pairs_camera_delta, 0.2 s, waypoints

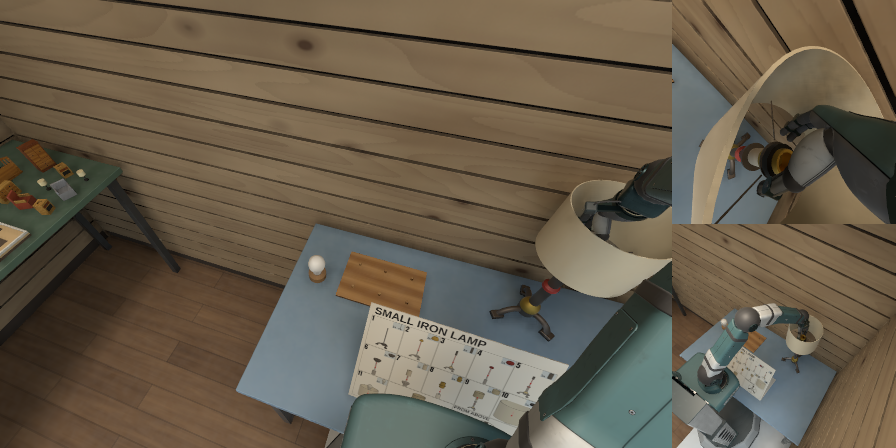R 576 45 721, 7 85 53, 31 -52 79, 75, tips 15 2 125, 24 92 126, 7 92 125. Base. Camera 1693, 0 -63 -78

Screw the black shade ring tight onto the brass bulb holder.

position x=-7 y=-3 z=+0 rotation rx=-7.1 ry=-7.3 rz=-4.3 grip=-1 thumb thumb_x=+0 thumb_y=+1 thumb_z=+0 index index_x=+0 index_y=+0 index_z=+0 middle middle_x=+0 middle_y=+0 middle_z=+0 | base forward=+0 left=+0 turn_left=+0.0
